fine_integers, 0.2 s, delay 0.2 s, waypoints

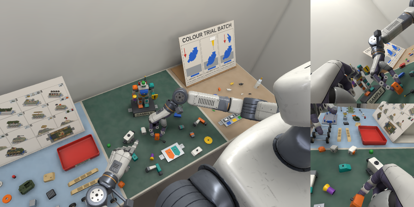R 453 42 66, -43 22 -88, 46 89 0, 11, tips 15 27 124, 16 61 126, 7 45 63, -10 43 55, -22 42 50. L 381 205 149, 41 -57 -71, -41 58 -71, 72, tips 15 12 123, 15 -106 124, 6 -44 74, -10 -40 66, -21 -39 60. Base. Camera 40 340 960, 51 -34 -79, -50 -87 5
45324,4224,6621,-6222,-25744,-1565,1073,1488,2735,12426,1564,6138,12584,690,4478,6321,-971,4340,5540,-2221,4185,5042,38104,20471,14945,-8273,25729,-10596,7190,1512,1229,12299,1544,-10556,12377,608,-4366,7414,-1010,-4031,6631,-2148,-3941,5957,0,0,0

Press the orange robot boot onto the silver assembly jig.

43620,5368,5956,-7604,-22755,-2994,0,1666,3811,12159,1737,4952,12232,688,4478,6309,-980,4361,5535,-2157,4096,5098,38098,20460,14949,-8273,25728,-10596,7185,1501,1202,12307,1535,-10568,12394,593,-4334,7493,-1023,-3932,6765,-2107,-3921,6016,4,-11,9
